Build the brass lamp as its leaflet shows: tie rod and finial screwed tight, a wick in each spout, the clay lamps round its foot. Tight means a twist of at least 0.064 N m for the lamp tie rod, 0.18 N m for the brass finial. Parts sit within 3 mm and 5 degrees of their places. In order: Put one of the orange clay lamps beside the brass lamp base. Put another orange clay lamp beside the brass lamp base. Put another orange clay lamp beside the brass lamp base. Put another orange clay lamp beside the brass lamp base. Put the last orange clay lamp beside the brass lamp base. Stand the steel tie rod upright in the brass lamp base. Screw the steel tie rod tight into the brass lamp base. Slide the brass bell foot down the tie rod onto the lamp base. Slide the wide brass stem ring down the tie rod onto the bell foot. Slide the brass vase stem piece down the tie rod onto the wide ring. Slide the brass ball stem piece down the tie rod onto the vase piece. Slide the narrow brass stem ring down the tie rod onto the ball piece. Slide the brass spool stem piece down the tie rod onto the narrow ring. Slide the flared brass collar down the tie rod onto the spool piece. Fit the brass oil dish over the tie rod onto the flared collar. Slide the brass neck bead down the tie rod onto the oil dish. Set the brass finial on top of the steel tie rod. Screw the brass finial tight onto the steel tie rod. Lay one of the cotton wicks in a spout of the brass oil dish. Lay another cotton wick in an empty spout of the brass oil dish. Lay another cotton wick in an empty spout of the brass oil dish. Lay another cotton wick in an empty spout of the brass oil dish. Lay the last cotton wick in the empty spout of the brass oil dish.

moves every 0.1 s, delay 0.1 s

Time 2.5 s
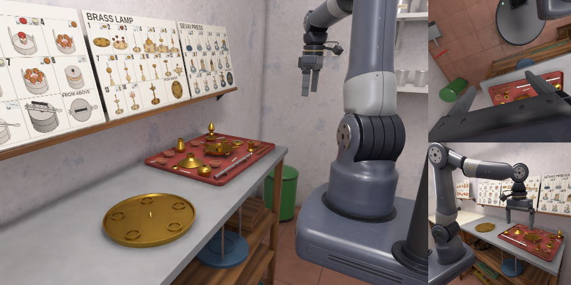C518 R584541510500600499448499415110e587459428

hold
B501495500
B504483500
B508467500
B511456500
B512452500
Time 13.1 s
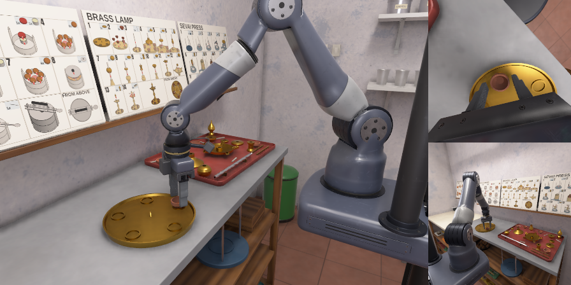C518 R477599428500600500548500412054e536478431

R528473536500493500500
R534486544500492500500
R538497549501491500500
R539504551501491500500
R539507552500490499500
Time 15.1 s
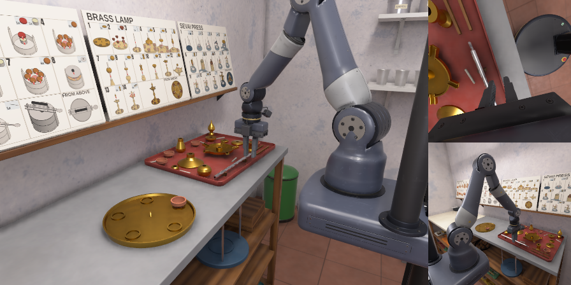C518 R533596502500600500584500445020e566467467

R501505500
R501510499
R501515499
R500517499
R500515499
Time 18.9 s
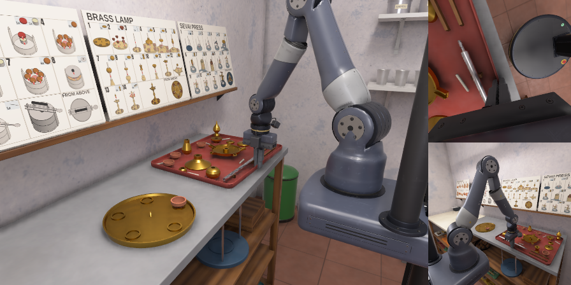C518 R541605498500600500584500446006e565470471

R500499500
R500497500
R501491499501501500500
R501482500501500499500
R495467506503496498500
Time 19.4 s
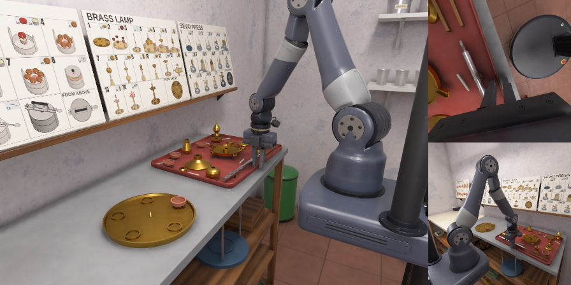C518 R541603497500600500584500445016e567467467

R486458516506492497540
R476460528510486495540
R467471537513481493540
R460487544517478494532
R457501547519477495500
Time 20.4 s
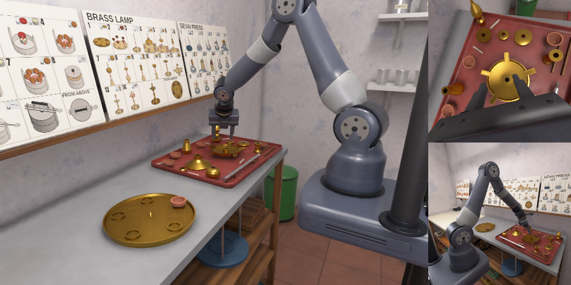C518 R504589537494585552599500511058e551477472

R460507538517480505500
R471505526512485504500
R483503516507490503500
R492501507
hold
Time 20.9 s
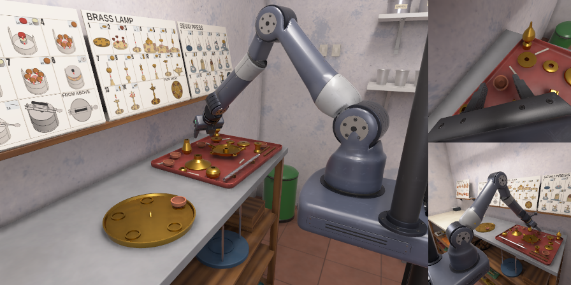C518 R488592552474571565593500538058e545485478

hold
hold
R500504504
R498510508
R498516507
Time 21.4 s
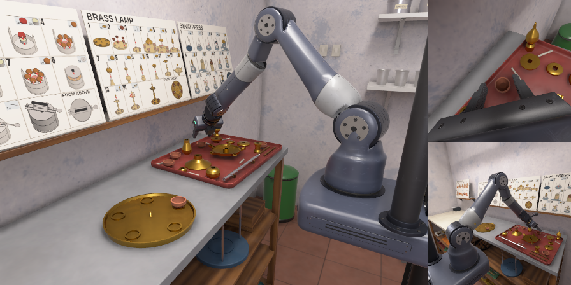C518 R487594554473571565592500539058e544488480

R499518504
R500516502
R501513501
R501507500
hold
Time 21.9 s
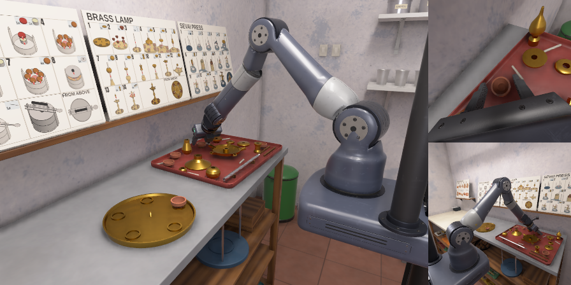C518 R486602556473571565592500539058e541493483

hold
R501499499500500500478
hold
hold
hold
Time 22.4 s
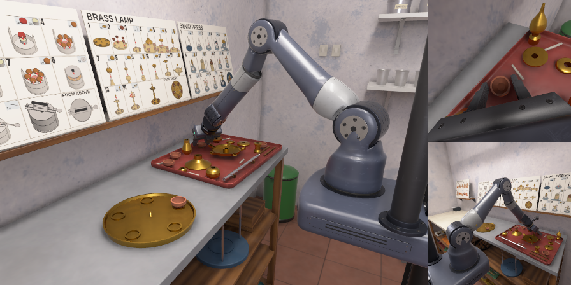C518 R486603556473571565592500539047e541493483

hold
hold
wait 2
R501491499
R502481496
R506472484
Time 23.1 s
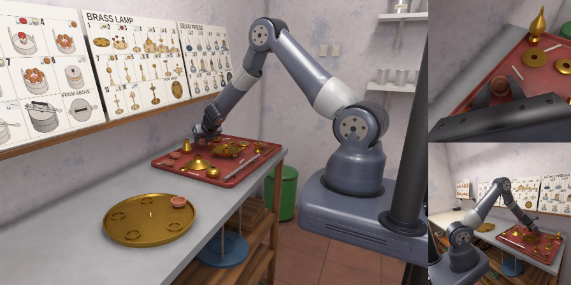C518 R486600555473571565592500539040e541492483

R508468470
R509473456
R509483446
R503490440
R497495439500500500500
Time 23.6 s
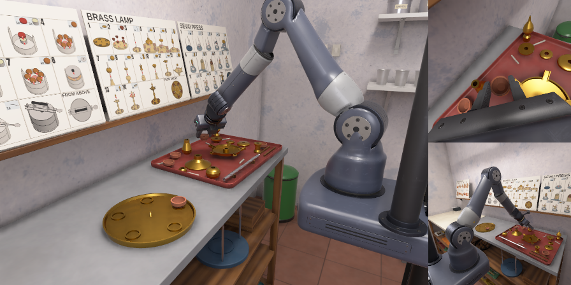C518 R490587531472571565592500539040e548476465

R489500440
R483503440
R481504441
R480505441
R479505442
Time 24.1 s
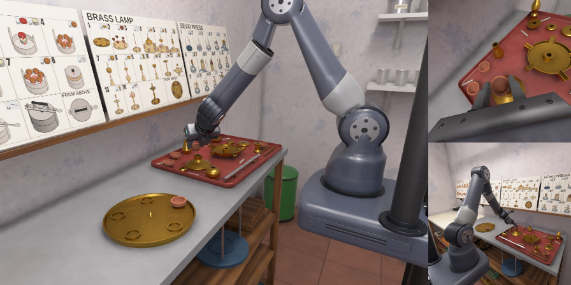C518 R481588498473570566592500539040e542475448

R479505441
R480505443
R479505442
R479505441
R480504443
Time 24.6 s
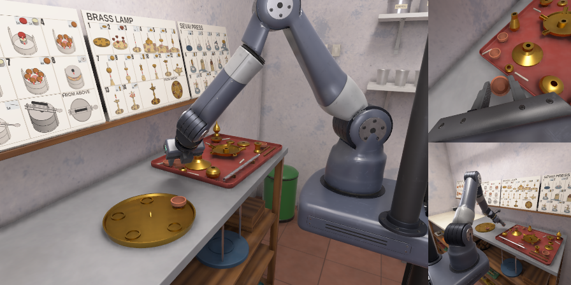C518 R470591469473570566592500538040e536479434

R480504443
R480505443
R481504444
R483503451
R487502464
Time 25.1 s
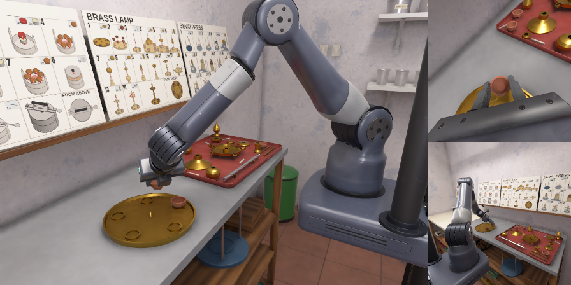C518 R459593438473570566592499539040e530487417

R492502477
R497500491499500501500
R500499498
R501499501
hold
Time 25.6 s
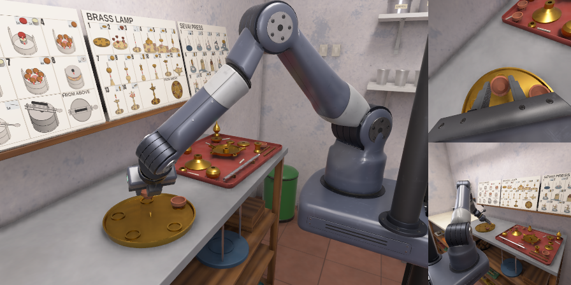C518 R456594430472570566592500539040e528491411

R500500502
R499502507
R497505512
R495509515
R494512515
R497512510
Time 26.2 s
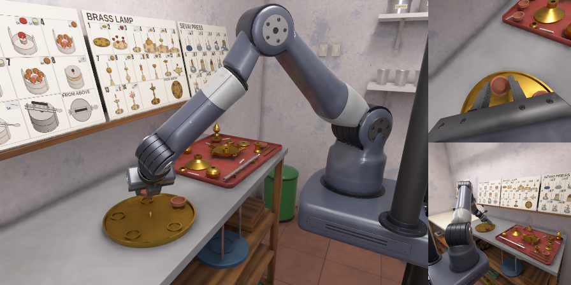C518 R454597435473570566592500538040e525494414

R499510504
R500505501
hold
hold
R502500500500500500514
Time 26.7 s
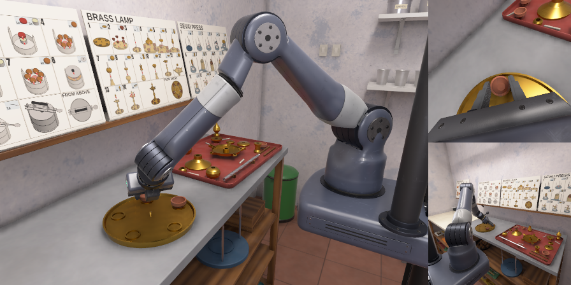C518 R453601437472570566592500539040e524496414

hold
hold
hold
R501495501
R501487502
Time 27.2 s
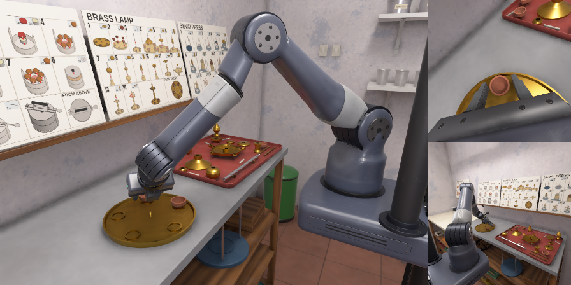C518 R453601436472570566592500539054e524495414

R502479511500502500500
R503473524500505500500
R504474539500508500504
R505481551500511500500
R506489558500512500500
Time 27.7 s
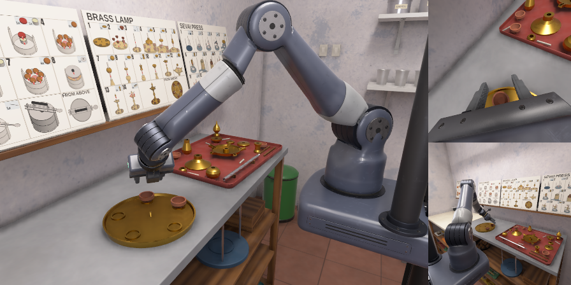C518 R454590449478570568595500530058e527489423

R506494561500513500500
R506498561500513500500
R506503561500513500500
R506506558500513500500
R506509554500512500500
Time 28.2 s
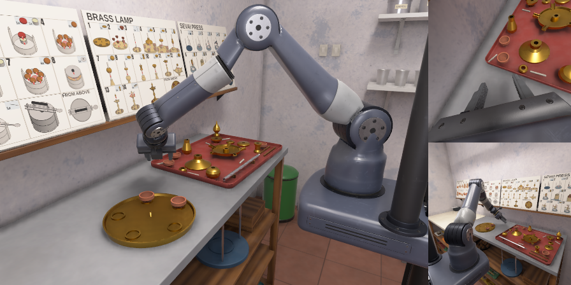C518 R457589482496571570600500506058e523492439

R505509545500510500500
R504506530501506501500
R503502516501503501500
R502501506
hold
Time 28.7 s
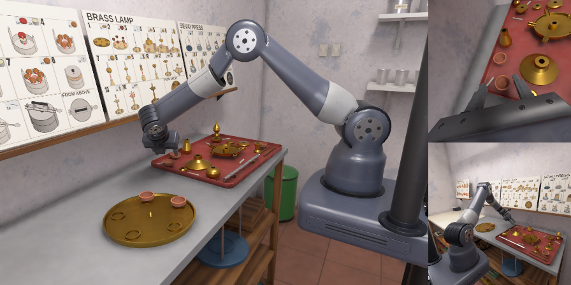C518 R459593499505571571600500493058e521497447

R501499500500500500500
hold
R501501502
R502506507
R503511509
R502516507
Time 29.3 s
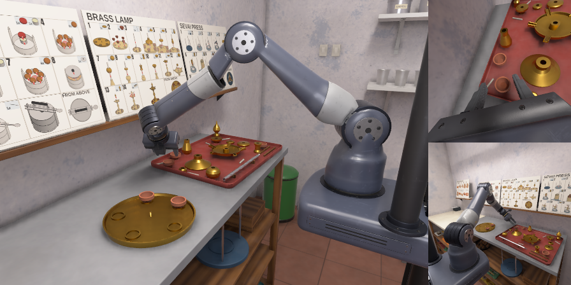C518 R459595501505571571600500493058e520499449

R501517504
R501515502
R502510500
hold
hold
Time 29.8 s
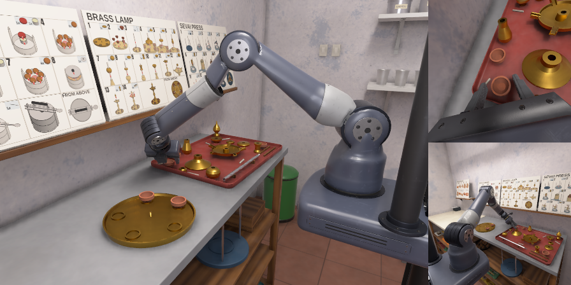C518 R459602503505571571600500493058e518503450

hold
R501500500500500500479
hold
hold
hold
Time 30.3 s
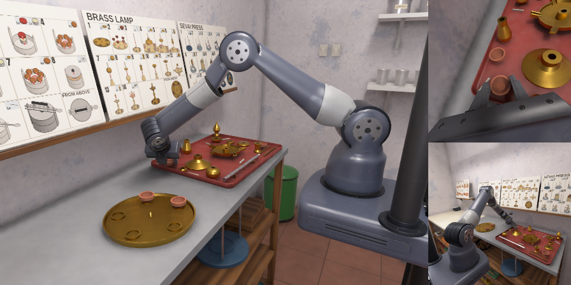C518 R459603503505570571600500493042e518503450

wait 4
R501490501
R501480499
R500468490500497500500
R498463478500492500500
R495469461500486500500
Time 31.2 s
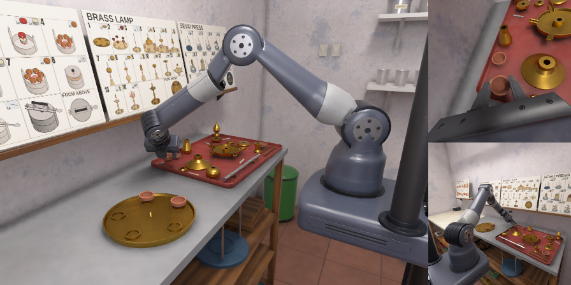C518 R459593500503570571600500496041e522494446

R492479447500481500500
R490490440500479500500
R490497439500478500500
R490500436500477500500
R491501436499478500500
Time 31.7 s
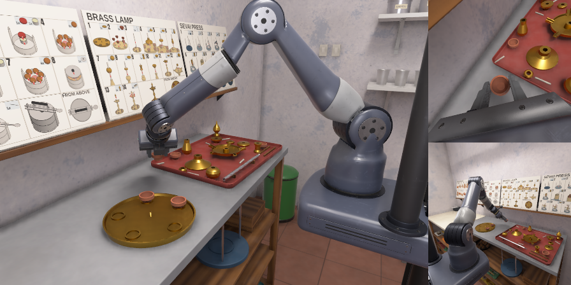C518 R453586470477570567594500533041e530485431

R491501435499478500500
R490501436500477500500
R491501436500477500500
R491504435499478500500
R492511440499479500500
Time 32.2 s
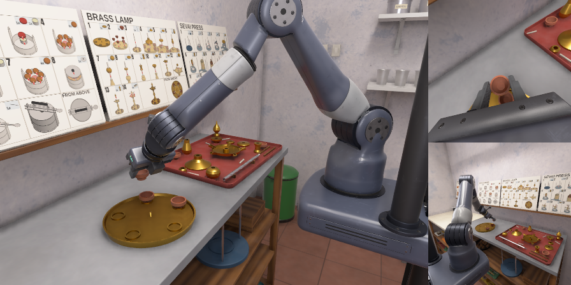C518 R448586437453570554575499566041e533483420

R493516448500481501500
R495515463500487501500
R497512478499492500500
R499506490
R501502498500499500500
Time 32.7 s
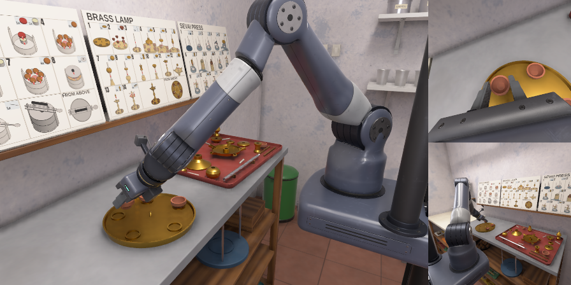C518 R445594413440571537553500585041e532487411

R501500500
hold
R500499501
R495501504
R490504507
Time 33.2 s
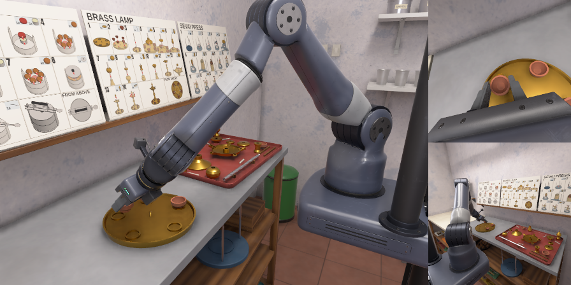C518 R444594412439571537552500586041e532488410

R487509509
R488512509
R492512506
R498509502
R500505500
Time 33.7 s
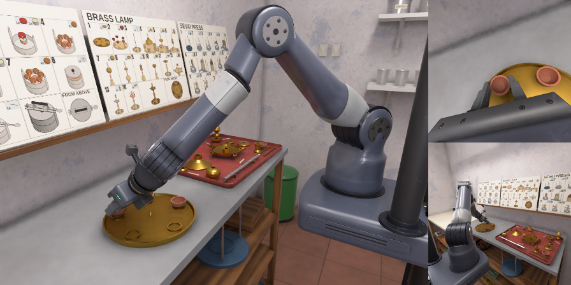C518 R438601416440571537552500585041e526494411

hold
hold
hold
R501499501500500500514
R501499501500500500513
hold
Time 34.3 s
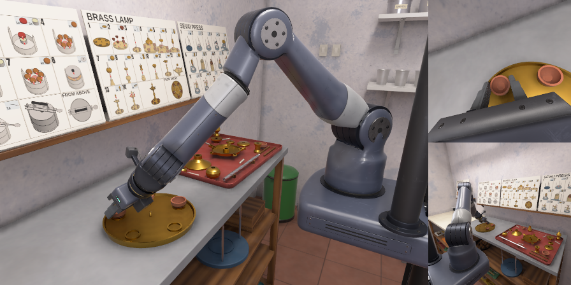C518 R438601416440571537552500585051e526494411

hold
R502495501
R502487502
R503477509500501500500
R506468522500504500500
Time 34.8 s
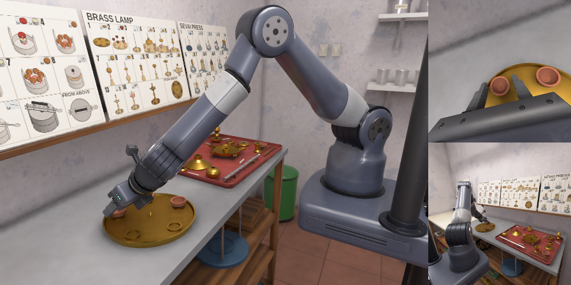C518 R439599416440571537552500586054e527492412

R510468537500507500504
R513476551500509500500
R514487558500510500500
R515497560500510500500
R515503561500511500500
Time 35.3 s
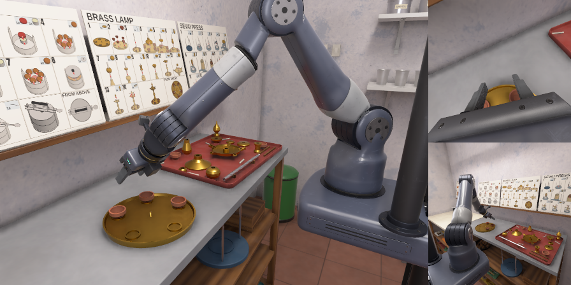C518 R444586441446571545564500577058e534481425

R515505563500511500500
R515505561500511500500
R516504560500511500500
R516504561501511500500
R516504561501511500500
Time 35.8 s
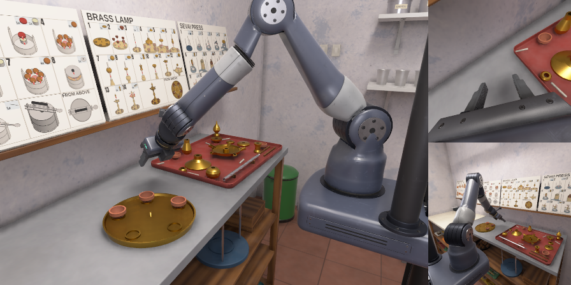C518 R452589474456571555578500562058e533482440

R516504561500511501500
R516504560500510501500
R516504559500510500500
R515504557501510500500
R512503546501508500500
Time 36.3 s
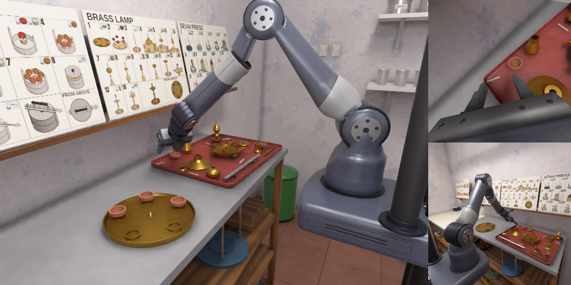C518 R461591507467571562589500546058e532485456

R509502531500506500500
R505500517500504500500
R503499506
hold
hold
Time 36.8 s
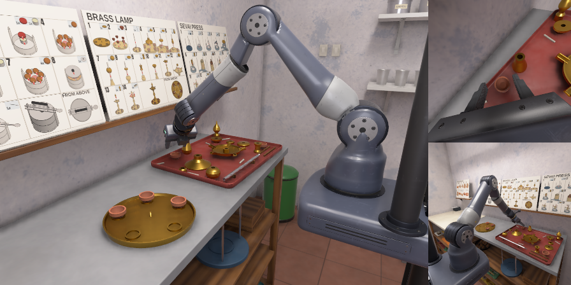C518 R464593519473571565592500539058e532487460

hold
R499504504
R497510508
R497516507
R498517504
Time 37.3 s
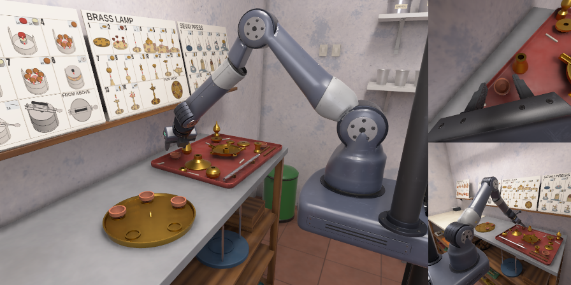C518 R463596521473571565592500539058e531489461

R500517502
R501513501
R501506500
hold
hold
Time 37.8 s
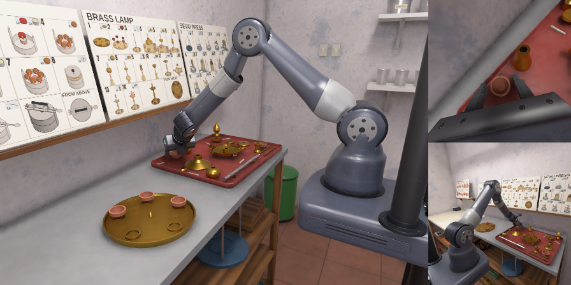C518 R462603522473571565592500539058e527494463

R501499499500500500479
hold
hold
hold
hold
hold
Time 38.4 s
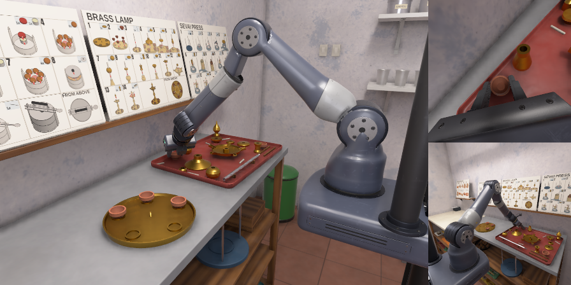C518 R462603522473571565592500539041e527494463

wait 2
R501491499
R502481495
R504474481
R506472465
R508480451
R509489442
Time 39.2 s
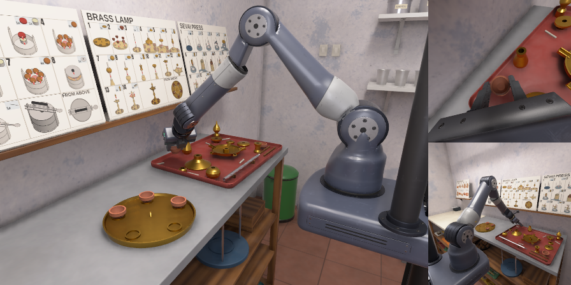C518 R463593514472571565592500539041e532486457

R510493437
R510493435
R510494438
R510495437
R510497437
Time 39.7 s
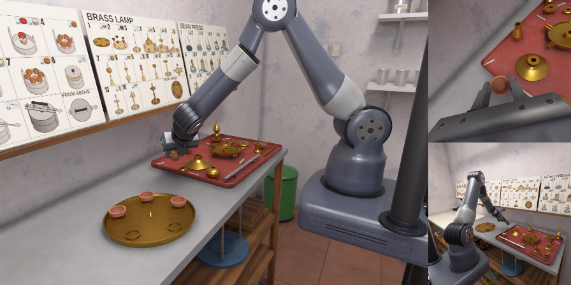C518 R469588477473570566592500539041e537478435

R510499437499500500500
R509501437
R510504436
R510507435
R510507436
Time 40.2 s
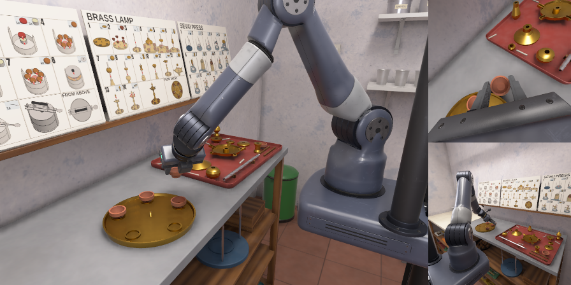C518 R473588445473570565592500539041e539478420

R509508438
R509509437
R509509438
R509507443
R506505460
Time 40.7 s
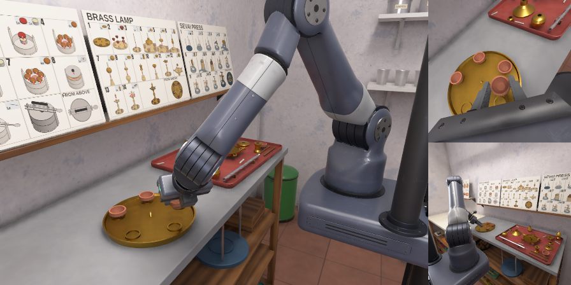C518 R478592410473570566592500539041e540485400

R504503474
R502502488
R501500497
hold
hold
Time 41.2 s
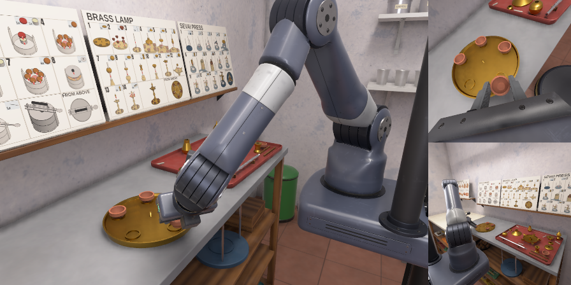C518 R480594397473570565592500539041e541488393

hold
hold
R500499501
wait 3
R498502507
R495506513
R493510517
R493512517
